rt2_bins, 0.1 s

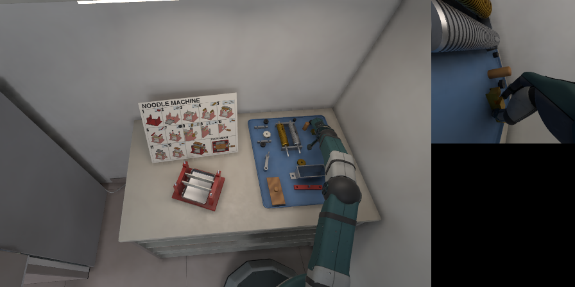R 533 -660 23, -9 -54 -84, 92 -37 14, 9, tips 16 28 124, 17 60 126, 6 44 69. Base. Camera 267 179 1012, 43 -30 -85, -57 -82 0

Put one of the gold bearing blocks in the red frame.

0 128 128 129 128 128 128 255 128 128 128 128 128 128 128 128 127 128 128 128
